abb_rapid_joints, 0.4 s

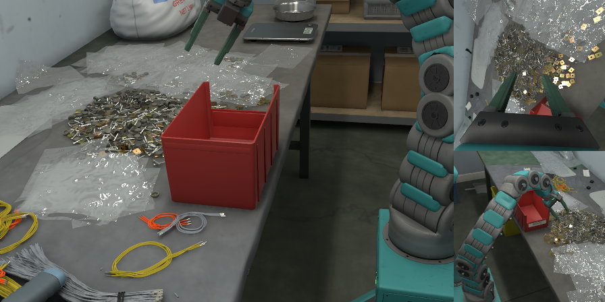R joints -47 -4 15 18 -57 31 -72, 528 25 905, 54 -11 -83, -83 -24 -51, 56. Torso joints 202. Camera 204 1010 1239, 25 -84 -48, -97 -25 -6
MoveAbsJ [-46.8,-3.5,14.6,17.7,-56.9,30.9,-72.4], vmax, fine, tool0;
g_MoveTo 55.7;
Set_torso [202.4];

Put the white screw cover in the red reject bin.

MoveAbsJ [-44.6,-0.1,18.6,17.3,-66.8,27.0,-108.3], vmax, fine, tool0;
